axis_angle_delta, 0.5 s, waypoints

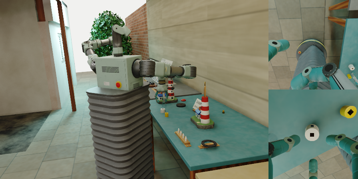R 445 -83 98, -2 0 -100, -95 30 2, 54, tips 0 -35 146, 30 17 146, -31 18 146. L 474 402 386, -1 0 -100, 96 -28 -1, 77, tips 0 -27 105, 49 -28 147, -49 -28 146. Base. Camera -1108 -969 643, 78 59 -23, 59 -81 -7

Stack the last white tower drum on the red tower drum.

right position: 0.0 0.2 -3.2; rotation: 0.03 -0.49 0.87 1.8; gripper: 5.5; thumb: 0.0 0.0 -0.1; index: 0.0 0.0 0.0; middle: 0.0 0.0 0.0
left position: 0.0 0.0 0.0; rotation: 0.94 0.33 -0.04 0.1; gripper: 7.7; thumb: 0.0 0.0 0.0; index: 0.0 0.0 0.0; middle: 0.0 0.0 0.0
base: 0.0 0.0 0.0
